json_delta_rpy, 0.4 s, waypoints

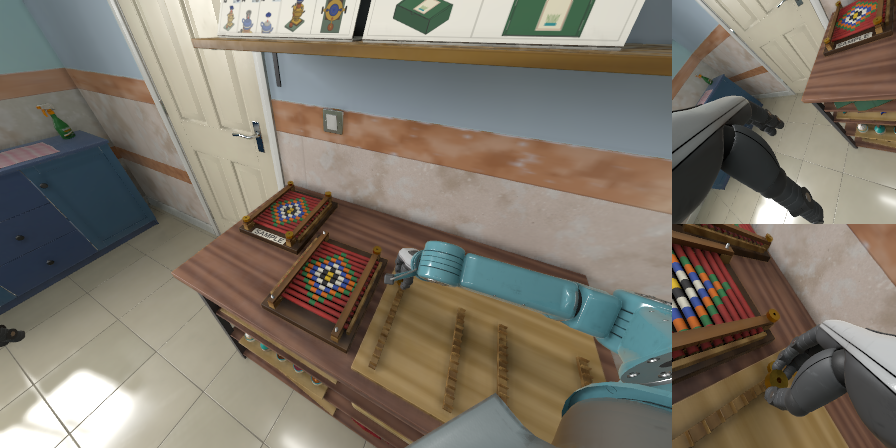R 407 -335 913, 0 0 -100, 91 -42 0, 20, tips 15 31 124, 24 66 125, 6 66 125. L 367 336 1105, 0 0 -100, -100 0 0, 96, tips 15 12 123, 21 -106 124, 4 -106 125. Base. Head -22 41. Camera 127 -31 1432, 70 -28 -65, -37 -93 0

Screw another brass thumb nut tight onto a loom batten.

{"right": {"position": {"x": -16.6, "y": 95.1, "z": 2.5}, "rotation": {"roll": 0.2, "pitch": 0.1, "yaw": 17.0}, "grip": 0.05, "thumb": {"thumb_x": 2.0, "thumb_y": 20.6, "thumb_z": -7.5}, "index": {"index_x": -1.0, "index_y": -11.0, "index_z": -4.0}, "middle": {"middle_x": -0.1, "middle_y": -9.5, "middle_z": -3.9}}, "left": {"position": {"x": 0.0, "y": 0.1, "z": 0.0}}, "base": {"forward": 0.1, "left": -0.1, "turn_left": 0.0}, "head": {"pan": 0.1, "tilt": 0.0}}
